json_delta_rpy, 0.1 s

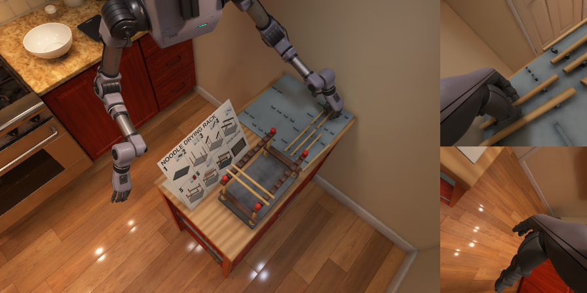R 300 -495 46, -40 -46 -79, 91 -8 -41, 96, tips 15 -12 123, 26 105 124, 5 106 125, -16 106 122, -40 102 103. L 434 589 28, 0 0 -100, -95 -30 0, 9, tips 15 -35 125, 22 -59 126, 5 -59 126, -11 -40 66, -27 -37 59. Base. Camera 933 -335 1204, -44 25 -86, 48 88 0

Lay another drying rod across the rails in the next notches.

{"left": {"grip": 0.00, "thumb": {"thumb_x": 0.8, "thumb_y": -8.3, "thumb_z": -2.7}, "index": {"index_x": -0.1, "index_y": 3.6, "index_z": -0.8}, "middle": {"middle_x": 0.0, "middle_y": 3.3, "middle_z": -1.7}, "little": {"little_x": 0.3, "little_y": -1.0, "little_z": -0.4}}}
